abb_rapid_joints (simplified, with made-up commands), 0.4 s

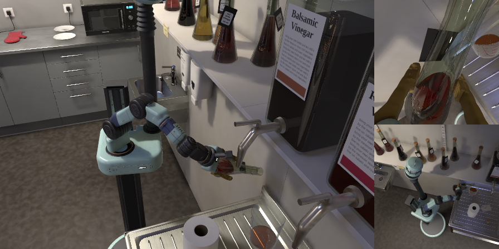R joints -43 38 82 60 49 -39, 274 404 1133, -18 73 -65, 64 -42 -65, 56. Torso joints 843. Camera 1059 128 1885, -81 12 -57, 14 99 1
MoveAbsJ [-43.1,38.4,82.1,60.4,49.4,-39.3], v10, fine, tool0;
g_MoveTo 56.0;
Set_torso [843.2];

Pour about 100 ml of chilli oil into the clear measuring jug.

MoveAbsJ [-35.1,18.7,94.3,55.1,47.5,-44.5], v300, fine, tool0;
g_MoveTo 46.4;
